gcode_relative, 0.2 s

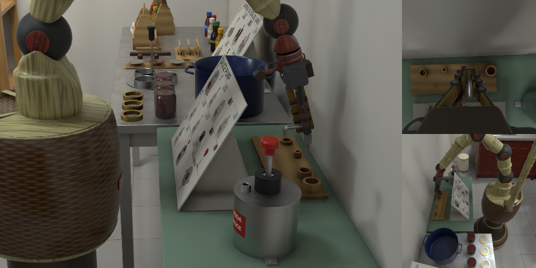R 671 36 950, 29 5 -96, 13 -99 -1, 10. Camera 462 -1364 1510, -3 92 -39, 100 4 1

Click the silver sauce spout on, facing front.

G91 G1 X-4.3 Y-43.9 Z16.6 A0.1 B1.1 C-0.3 S0.3
